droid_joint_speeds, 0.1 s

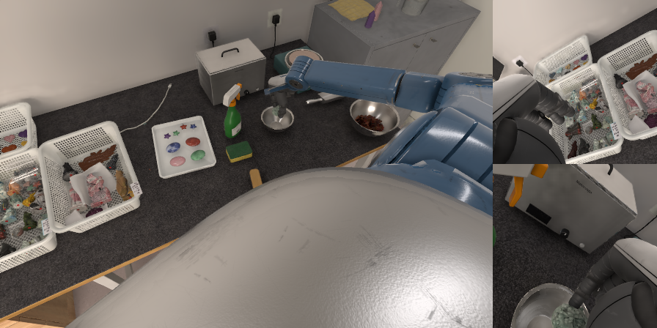R joints 2 69 -21 90 40 -47 46, 628 -704 105, -6 -3 -100, 91 -42 -5, 22, tips 22 36 176, 22 96 178, 9 64 89, -14 61 80, -31 60 72. L joints 20 19 -13 134 15 -112 24, 608 215 363, 0 0 -100, -100 0 0, 136, tips 21 15 175, 30 -148 177, 6 -149 178, -18 -150 173, -40 -147 146. Torso joints 505. Camera 110 -52 888, 42 -39 -82, -67 -74 0

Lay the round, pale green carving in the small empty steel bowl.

[-0.01, -0.07, -0.01, -0.11, 0.02, 0.14, -0.05, 0.95, 0.000, 0.000, 0.000, 0.000, 0.000, 0.000, 0.000, 0.000, 0.000, 0.000, 0.000, 0.000, 0.000, 0.000, 0.000, 0.00, 0.00, 0.00, 0.00, 0.00, 0.00, 0.00, 0.00, 0.000, 0.000, 0.000, 0.000, 0.000, 0.000, 0.000, 0.000, 0.000, 0.000, 0.000, 0.000, 0.000, 0.000, 0.000, -0.001]
